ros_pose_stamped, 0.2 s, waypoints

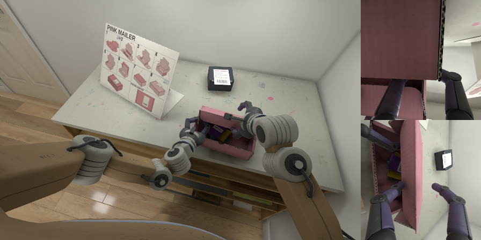R 506 -67 157, 67 23 -71, 74 -9 67, 59, tips 0 -44 148, 0 32 147. L 523 54 79, 95 -16 -26, 15 99 -4, 0, tips 0 15 144, 0 1 142. Base. Head 16 53. Camera 83 21 652, 58 16 -80, 27 -96 0
right_pose: {position: {x: 0.5063, y: -0.0674, z: 0.1566}, orientation: {x: 0.655, y: 0.651, z: 0.344, w: 0.168}}
right_gripper: {position: 0.0588}
right_thumb: {thumb_x: 0.0000, thumb_y: -0.0438, thumb_z: 0.1479}
right_index: {index_x: 0.0000, index_y: 0.0317, index_z: 0.1469}
left_pose: {position: {x: 0.5231, y: 0.0542, z: 0.0792}, orientation: {x: 0.048, y: 0.793, z: -0.063, w: 0.604}}
left_gripper: {position: 0.0000}
left_thumb: {thumb_x: 0.0000, thumb_y: 0.0146, thumb_z: 0.1438}
left_index: {index_x: 0.0000, index_y: 0.0014, index_z: 0.1425}
base: {forward: 0.0000, left: 0.0000, turn_left: 0.000}
head: {pan: 0.278, tilt: 0.927}

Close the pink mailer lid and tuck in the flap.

right_pose: {position: {x: 0.5037, y: -0.0679, z: 0.1546}, orientation: {x: 0.656, y: 0.653, z: 0.340, w: 0.166}}
right_gripper: {position: 0.0530}
right_thumb: {thumb_x: 0.0000, thumb_y: -0.0368, thumb_z: 0.1469}
right_index: {index_x: 0.0000, index_y: 0.0324, index_z: 0.1470}
left_pose: {position: {x: 0.5213, y: 0.0540, z: 0.0676}, orientation: {x: 0.048, y: 0.801, z: -0.065, w: 0.594}}
left_thumb: {thumb_x: 0.0000, thumb_y: -0.0085, thumb_z: 0.1322}
left_index: {index_x: 0.0000, index_y: 0.0295, index_z: 0.1217}
base: {forward: 0.0001, left: -0.0001, turn_left: 0.000}
head: {pan: 0.276, tilt: 0.926}
